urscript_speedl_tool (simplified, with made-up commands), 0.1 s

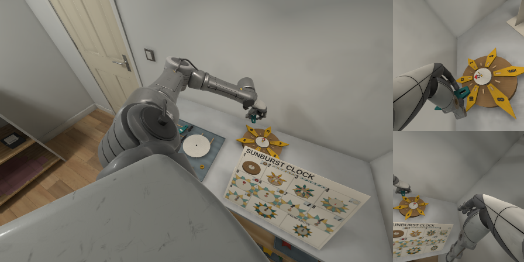R 336 153 127, 0 100 0, 85 0 52, 104, tips 9 -10 133, 25 112 135, 7 113 135, -11 113 131. L 335 605 604, -3 99 12, -99 -5 9, 12, tips 16 -31 122, 18 -70 123, 7 -48 70, -11 -46 62. Base. Head 59 50. Camera 1617, 0 76 64, 100 0 0

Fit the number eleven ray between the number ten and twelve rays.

right: speedl(in_tool([0.000, 0.000, 0.000, 0.00, 0.00, 0.00]), a=5)
right: rq_move(0)
right: set_thumb([0.000, 0.000, 0.000])
right: set_index([0.000, 0.000, 0.000])
right: set_middle([0.000, 0.000, 0.000])
right: set_ring([0.000, 0.000, 0.000])
left: speedl(in_tool([0.003, -0.216, 0.175, 0.08, -0.07, 0.02]), a=5)
left: rq_move(255)
left: set_thumb([0.000, 0.000, 0.000])
left: set_index([0.000, 0.000, 0.000])
left: set_middle([0.000, 0.000, 0.000])
left: set_ring([0.000, 0.000, 0.000])
set_base([0.000, 0.000, 0.00])
set_head([0.00, 0.00])
